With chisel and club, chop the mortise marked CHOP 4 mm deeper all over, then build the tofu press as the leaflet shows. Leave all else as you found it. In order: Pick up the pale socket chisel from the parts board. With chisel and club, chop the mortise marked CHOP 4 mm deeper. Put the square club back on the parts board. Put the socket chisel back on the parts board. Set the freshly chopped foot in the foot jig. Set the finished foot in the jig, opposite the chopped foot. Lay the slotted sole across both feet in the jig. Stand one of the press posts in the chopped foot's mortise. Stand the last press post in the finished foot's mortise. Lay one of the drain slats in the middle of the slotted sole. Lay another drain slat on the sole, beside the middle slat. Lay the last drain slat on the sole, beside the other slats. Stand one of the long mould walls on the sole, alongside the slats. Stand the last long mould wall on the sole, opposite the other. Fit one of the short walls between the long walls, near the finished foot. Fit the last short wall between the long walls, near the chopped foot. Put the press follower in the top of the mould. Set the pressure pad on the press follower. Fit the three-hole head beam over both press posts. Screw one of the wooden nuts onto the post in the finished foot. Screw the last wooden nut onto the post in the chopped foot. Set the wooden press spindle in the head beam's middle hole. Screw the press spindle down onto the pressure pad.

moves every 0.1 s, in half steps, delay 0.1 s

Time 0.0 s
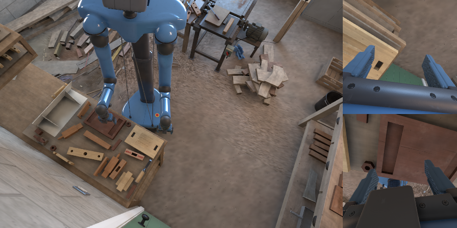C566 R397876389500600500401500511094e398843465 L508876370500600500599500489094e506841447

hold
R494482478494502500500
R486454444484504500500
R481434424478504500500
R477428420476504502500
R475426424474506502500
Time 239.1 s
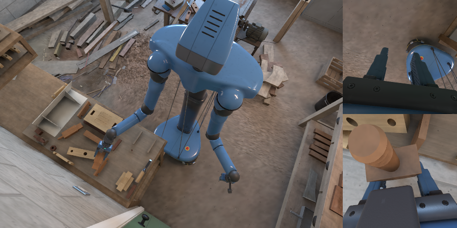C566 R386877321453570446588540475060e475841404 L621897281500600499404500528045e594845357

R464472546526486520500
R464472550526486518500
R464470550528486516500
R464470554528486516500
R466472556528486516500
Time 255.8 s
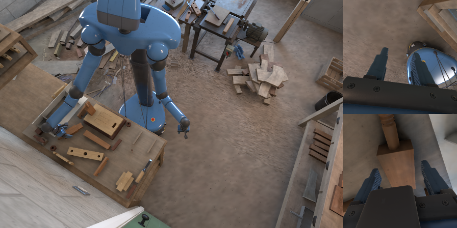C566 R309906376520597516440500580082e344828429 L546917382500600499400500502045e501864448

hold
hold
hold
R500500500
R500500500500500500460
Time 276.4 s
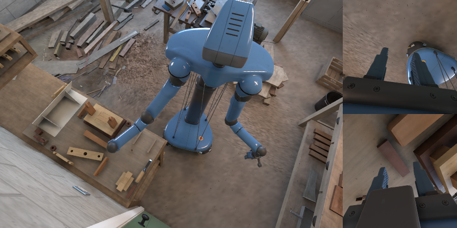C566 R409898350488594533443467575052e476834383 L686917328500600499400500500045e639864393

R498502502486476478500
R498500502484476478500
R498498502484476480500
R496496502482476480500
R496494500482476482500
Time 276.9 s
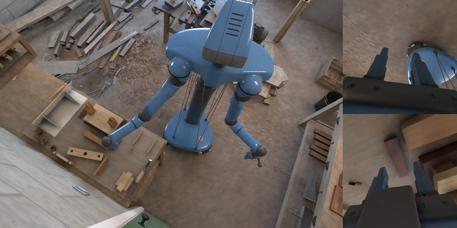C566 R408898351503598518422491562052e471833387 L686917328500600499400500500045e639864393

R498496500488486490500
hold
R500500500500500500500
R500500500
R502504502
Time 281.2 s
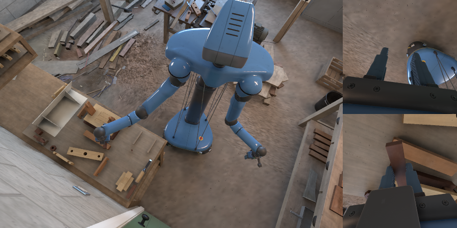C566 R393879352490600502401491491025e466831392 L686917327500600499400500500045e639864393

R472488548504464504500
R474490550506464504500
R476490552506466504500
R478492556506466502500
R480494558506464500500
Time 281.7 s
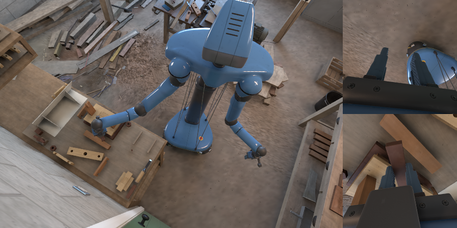C566 R385875365486599502410488458025e464832398 L686917327500600499400500500045e639864393

R480496562508464500500
R482498568508466500500
R487502574508466498500
R491506576508466496500
R495510580508466494500
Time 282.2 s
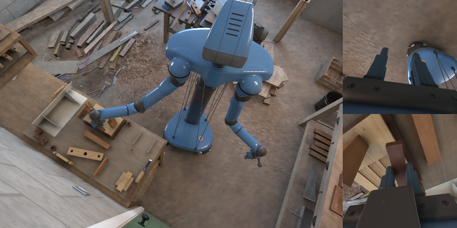C566 R380875385486599505431493428025e462835408 L686917327500600499400500500045e639864393

R497512580508466494500
R500522562506474496500
R500536540504484498500
R500544518
R500542504
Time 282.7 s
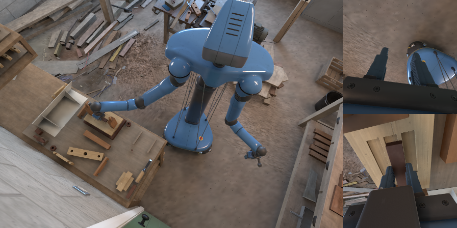C566 R379881401488599507449500414025e463837415 L686917328500600499400500500045e639864393

R502526500
R500508500500500500500
R500500500
hold
R502500500502500500500
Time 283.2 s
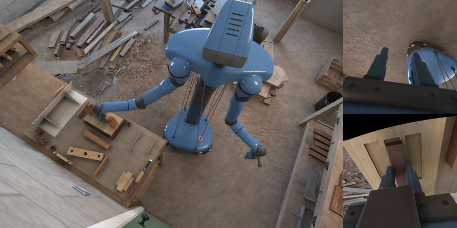C566 R379887402488599507450500414025e463838415 L686917328500600499400500500045e639864393

R502500500508500498500
R502500500516500496500
R502498502520500494500
R502498502520500494500
R500504502
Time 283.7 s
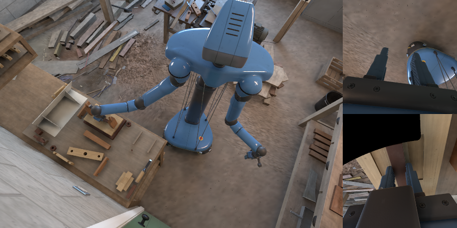C566 R380887402492598519450512414025e461835411 L686917327500600499400500500045e639864393

R500506500
R502506500
R504502498500500498500
R502502498498500496500
R500502498496500494500
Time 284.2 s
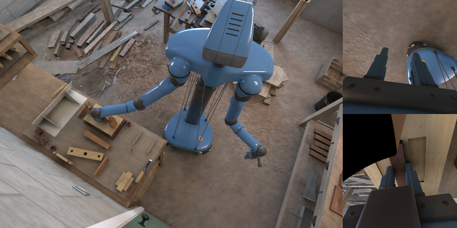C566 R380888402493597522450516415025e461834411 L686917328500600499400500500045e639864393

R498502498496500496500
R498500498494500502500
R498502500484500510500
R500502502476500514500
R500504502482500510500
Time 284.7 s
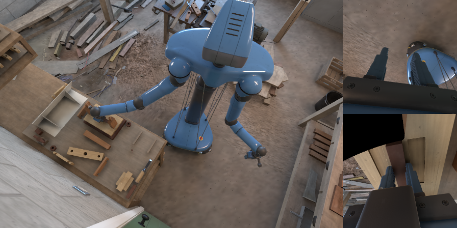C566 R380889402491599512450506414025e463838414 L686917328500600499400500501045e639864393

R500504502
hold
hold
R500502500500500500510
R500502500500500500507
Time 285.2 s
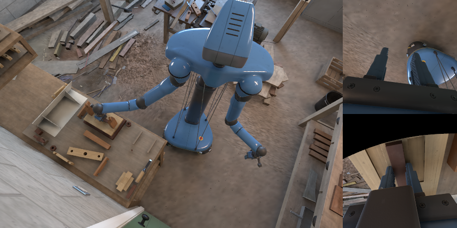C566 R380889402488599507450500413025e465839415 L686917327500600499400500500045e639864393

hold
hold
hold
hold
R500490500
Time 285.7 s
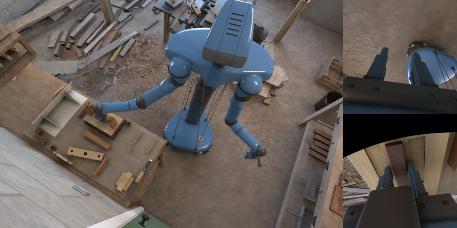C566 R380890402488599507450500413032e465839415 L686917328500600499400500500045e639864393

R502474500
R500456500
R500438500
R500444500
R500474500
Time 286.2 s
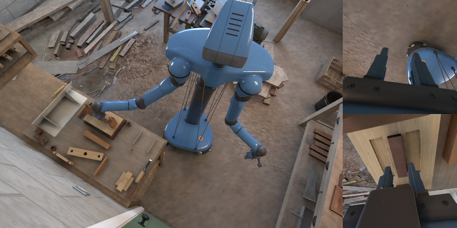C566 R380879402488599507450500413032e464838415 L686917328500600499400500500045e639864393

hold
R500500502
hold
R496496480498506504506
R486488444492518508500
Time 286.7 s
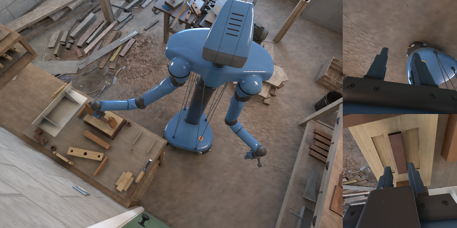C566 R380877400487599507448499414032e463837414 L686917328500600499400500500045e639864393

R483482420490526510500
R485482412488528512500
R491484410486528512500
R495484410486528510500
R503488410484528508500
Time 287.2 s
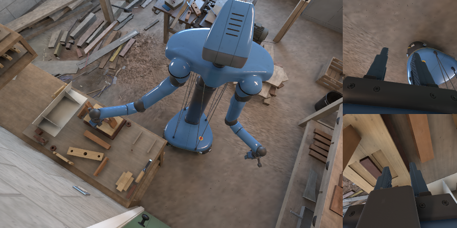C566 R376873379479598501431485429038e462834407 L686917327500600499400500500045e639864393

R511494410484528508500
R519498408484528506500
R525500408482526504500
R531502410482526504500
R537504412482526502500
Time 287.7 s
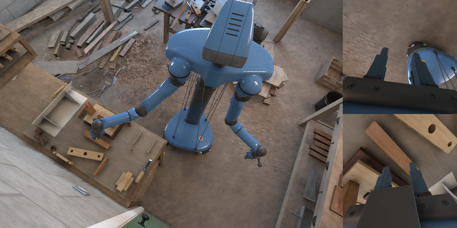C566 R382872352472596491415471456038e466833395 L686917327500600499400500500045e639864393

R539504412480526500500
R541502414480526500500
R532502434486520500500
R516502470494510500500
hold
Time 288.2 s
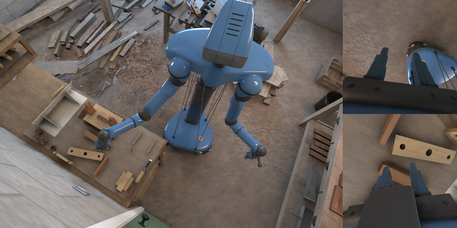C566 R390873333469594484408466478038e471834389 L686917327500600499400500500045e639864393

hold
hold
hold
hold
B504501500
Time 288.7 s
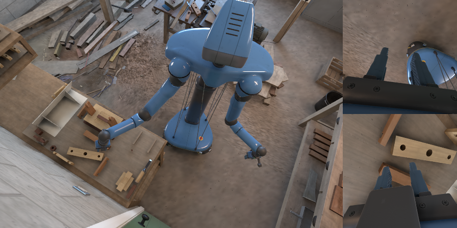C566 R390873333470594484408467478038e471834389 L686917328500600499400500500045e639864393

B511504500
R500500498 B519506500
B525508499
B530509499
B532510499
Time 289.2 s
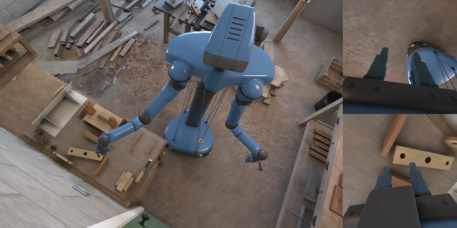C566 R391873322470594484408467478038e472834378 L687917316500600499400500501045e640864381

B531510500
B528510500
B524508499
B518506499
B510503500
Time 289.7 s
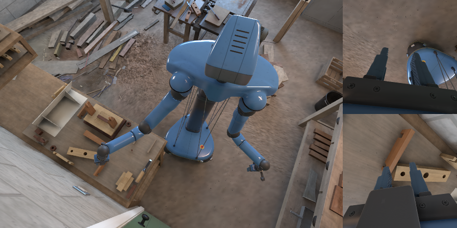C566 R392873307469594485408467478038e473834363 L687917300500600499400500501045e641864366

hold
hold
hold
hold
hold
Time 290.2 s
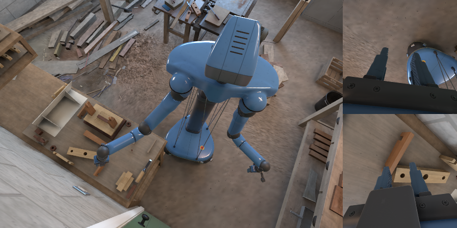C566 R391873307469594484408466478038e473834362 L687917300500600499400500501045e641864365

hold
hold
hold
hold
R524512470494512496500
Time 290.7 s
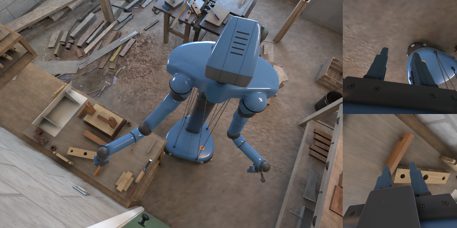C566 R391873307469594484408467478038e473834362 L687917300500600499400500501045e641864365

R550524438488524490500
R563530426488526488500
R564530430488526490500
R566532434488528490500
R568532438488528488500
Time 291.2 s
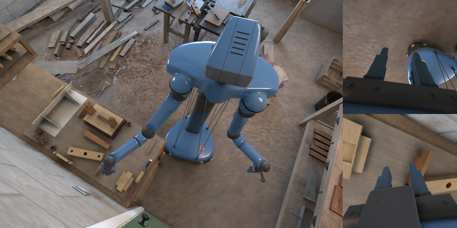C566 R406880290474595481404473501038e478835357 L687917300500600499400500501045e641864365

R568528440488526488500
R572530442490526486500
R574532445490528486500
R576532447490528486500
R578530451492528486500
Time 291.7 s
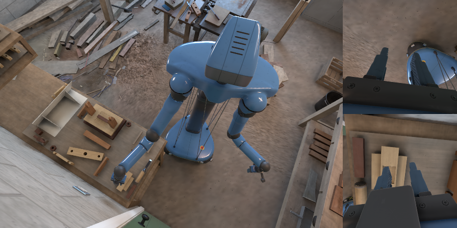C566 R425889275480595478405487529038e486836351 L687917300500600499400500501045e641864365

R578530455492528488500
R576530459494528488500
R568526464494524488500
R542514478496514492500
hold
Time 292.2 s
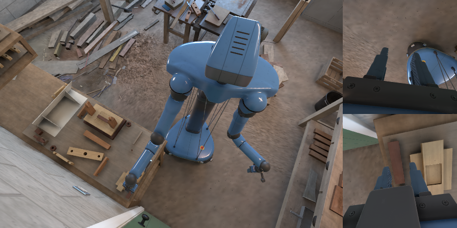C566 R446897263485596477415500552038e495837345 L687917300500600499400500501045e641864365

hold
hold
hold
R496522494
R494544488
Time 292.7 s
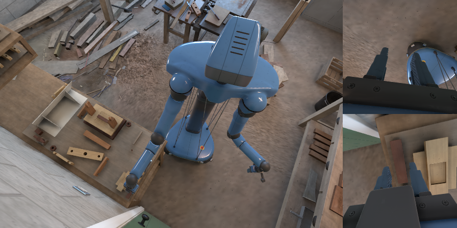C566 R445897263486596476415500552038e495837345 L687917300500600499400500501045e641864365

R496546490
R498536494
R498520498
hold
hold
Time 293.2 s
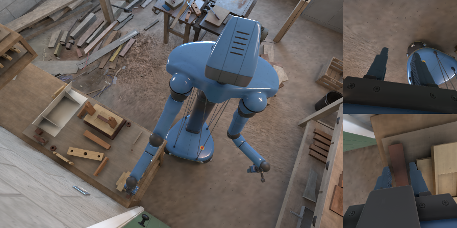C566 R444907261486596477415500552038e493832342 L687917300500600499400500501045e641864365

R500500502500500500462
R500500500
hold
hold
hold
hold
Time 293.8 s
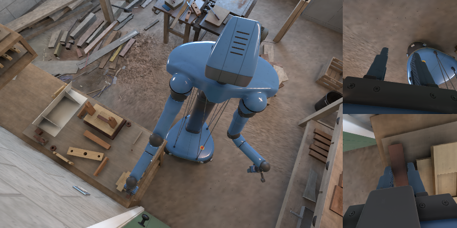C566 R444907261486596477415500552026e492831341 L687917300500600499400500501045e641864365

R500498500
R500490500
R500478500
R500462502
R500452502
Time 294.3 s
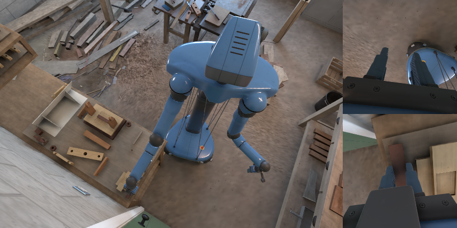C566 R444904261486596477415500552025e493833343 L687917300500600499400500501045e641864365

R500466500
hold
hold
hold
hold
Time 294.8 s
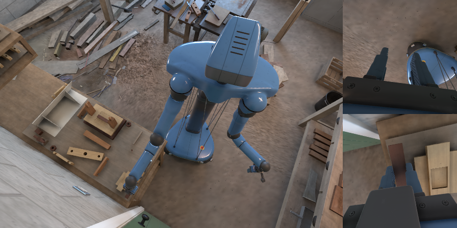C566 R444898261486596477415500552025e493834343 L687917300500600499400500501045e641864365

hold
R466482524500512500500
R432468548502522500500
R420464557502526498500
R422464559502528500500
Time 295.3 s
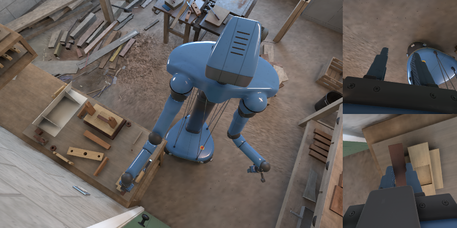C566 R435894267484596479421500561025e491834345 L687917300500600499400500501045e641864365

R424466563502528500500
R428470568502528500500
R430472570502528500500
R431476574502528500500
R433478578500528500500
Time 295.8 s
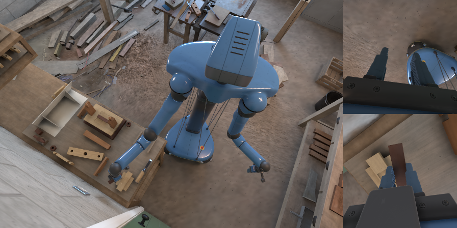C566 R415885285479597485440499580025e482834352 L687917300500600499400500501045e641864365

R437482580500528500500
R439484582502528500500
R441486584502530502500
R445488586500530502500
R449490590500528500500
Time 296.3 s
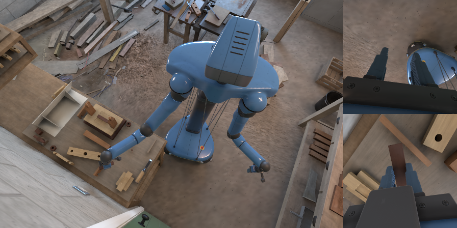C566 R398881308476597492464499593025e475835360 L687917300500600499400500501045e641864365

R451490592500528500500
R453492592500528500500
R457492594500528500500
R461492596500530502500
R467494598500530502500
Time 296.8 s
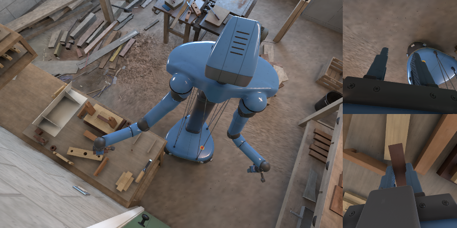C566 R385879334474597498490500600025e470836370 L687917300500600499400500501045e641864365

R469494598502528500500
R471492600500528500500
R475492600500530502500
R479494602500530502500
R483494602500530502500
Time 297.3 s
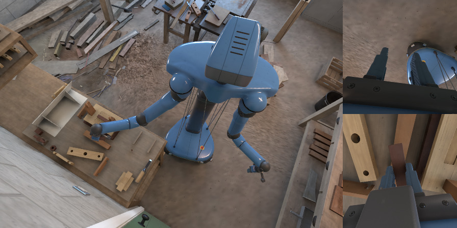C566 R377877364474596506521500598025e467838383 L687917300500600499400500501045e641864365

R487494602500530502500
R491494602502528500500
R495498596502528500500
R497504584500524502500
R500520560500518502500
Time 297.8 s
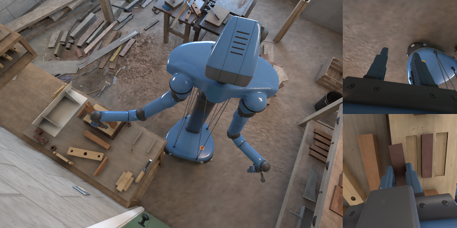C566 R375876388475596512544500590025e466839392 L687917300500600499400500501045e641864365

R500534534500510500500
R502544514
R500544502
R500526500
R500506500
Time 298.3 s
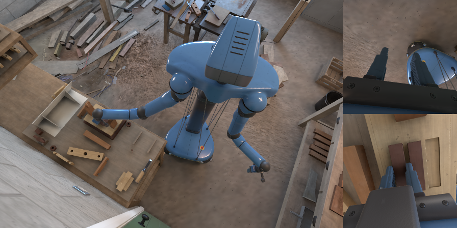C566 R375886395476596514550500587025e467841395 L687917300500600499400500501045e641864365

hold
hold
hold
R500500498
hold
hold
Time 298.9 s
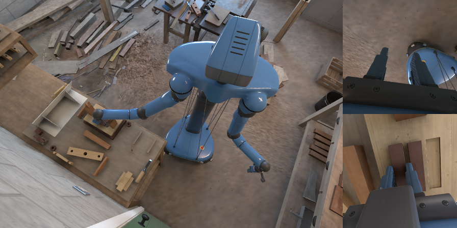C566 R374886395476596514550500587025e467841395 L687917300500600499400500501045e641864365

hold
R500498498510502496500
R500498498520502494500
R500498496524500492500
R502500498522500492500
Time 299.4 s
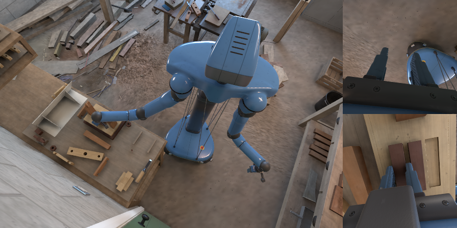C566 R375886394480595525550488586025e465839392 L687917300500600499400500501045e641864365

R500502498512500496500
R502508500504500498500
R504506500
R504502498498500498500
R502502498498500496500
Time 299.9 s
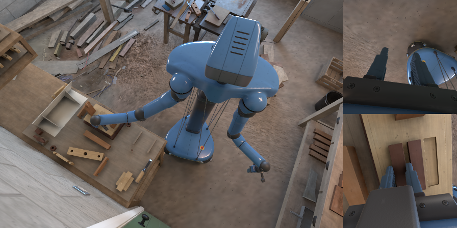C566 R375887394482594530550482585025e464837390 L687917300500600499400500501045e641864365

R500502498496500494500
R498502496
R498502498494500502500
R500502498486500508500
R500502500482500512510
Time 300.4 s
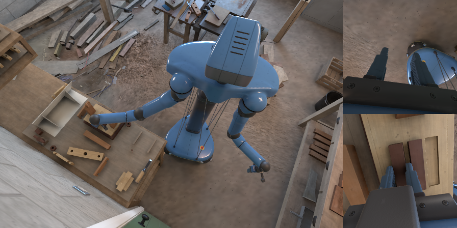C566 R375888394482595525550487586025e464837392 L687917300500600499400500501045e641864365

R498502498486500508505
R498502496
hold
R498498498
R498486498
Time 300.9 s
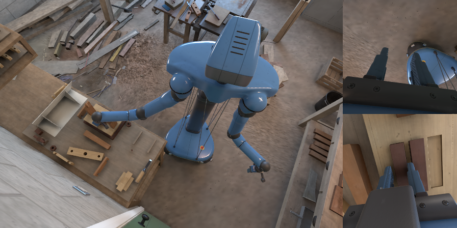C566 R375888393479596519550494586030e466840393 L687917300500600499400500501045e641864365

R498468498498500502500
R498446498494500504500
R500436498490500506500
R500456500
hold
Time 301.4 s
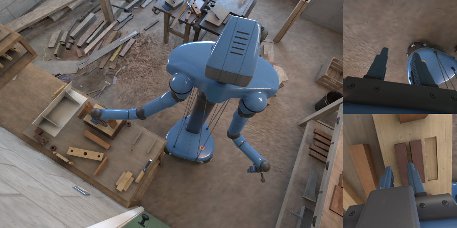C566 R375876393476596514550500587030e465839394 L687917300500600499400500501045e641864365

hold
hold
hold
hold
R498484458498488508530
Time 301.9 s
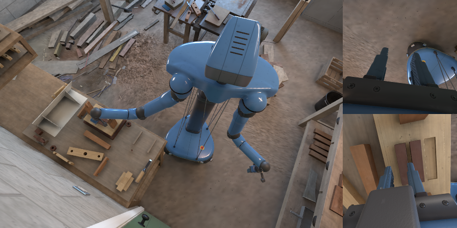C566 R374876393476596514550500586030e465839394 L687917300500600499400500501045e641864365

R499468414496478514500
R503464396498474516500
R509464396498474516500
R515462398496474516500
R517462400494474516500
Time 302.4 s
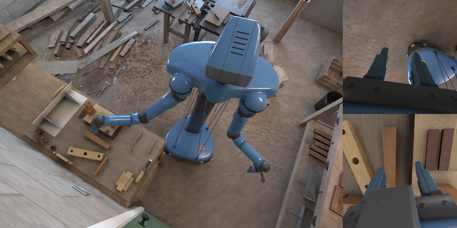C566 R376867367460592504528508596060e470842385 L687917300500600499400500501045e641864365

R523462404494474514500
R527460404496476516500
R533460404496476516500
R539460406494474516500
R543460408494474514500
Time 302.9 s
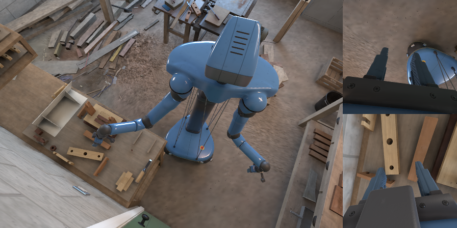C566 R383857343449585491506514599060e476844379 L687917300500600499400500501045e641864365

R547458410494474514500
R551458414494474516500
R555458418492476516500
R559456420492476514500
R563456424492476514500
